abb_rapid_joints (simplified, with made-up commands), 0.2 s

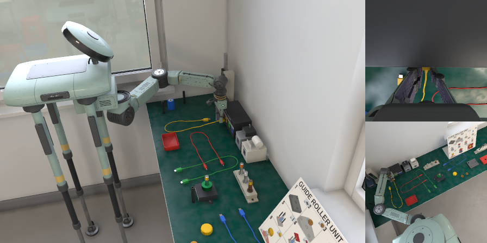R joints -51 98 91 84 -98 -90 -33, 797 94 53, 0 0 -100, 1 -100 0, 17. Torso joints 611. Base. Camera 322 -1508 1175, 12 82 -56, 98 -19 -6
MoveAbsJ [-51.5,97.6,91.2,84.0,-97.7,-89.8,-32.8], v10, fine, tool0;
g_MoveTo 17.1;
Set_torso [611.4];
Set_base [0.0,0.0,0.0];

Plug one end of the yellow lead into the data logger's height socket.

MoveAbsJ [-50.2,97.3,91.2,81.8,-97.1,-89.6,-31.8], v50, fine, tool0;
g_MoveTo 0.2;
Set_base [-0.1,0.0,0.0];
